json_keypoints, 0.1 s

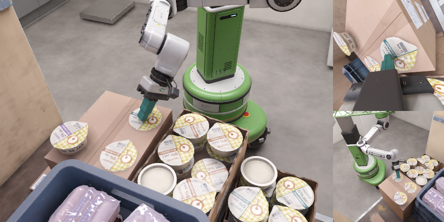R 483 -562 405, 15 -55 -82, -21 79 -57, 0. Camera 1113 -672 1036, -69 20 -70, 34 94 -6
{"arm": {"points": [465.4, -496.1, 503.7, 485.2, -570.4, 411.1, 481.0, -554.6, 399.6]}}

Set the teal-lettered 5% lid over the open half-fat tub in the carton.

{"arm": {"points": [465.4, -496.1, 493.5, 485.2, -570.5, 400.9, 480.9, -554.5, 389.3]}}
